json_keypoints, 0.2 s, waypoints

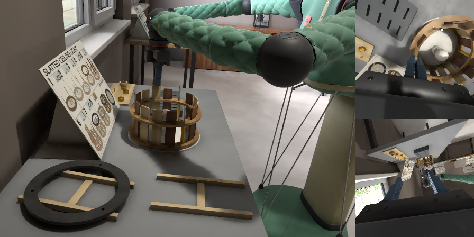R 702 -524 973, 15 89 -42, -99 17 1, 66. L 759 145 920, -1 0 -100, -32 95 0, 4. Camera 791 1214 1259, -10 -91 -41, -99 8 8
{"right": {"points": [683.9, -631.0, 1023.4, 744.5, -531.2, 972.2, 659.5, -516.5, 972.9]}, "left": {"points": [759.8, 144.9, 1039.8, 755.1, 156.5, 919.9, 762.7, 133.8, 919.8]}}

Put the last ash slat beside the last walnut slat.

{"right": {"points": [684.0, -631.0, 1023.5, 744.6, -531.2, 972.3, 659.5, -516.5, 973.0]}, "left": {"points": [759.4, 145.0, 1015.3, 755.7, 154.5, 895.3, 762.0, 135.5, 895.3]}}
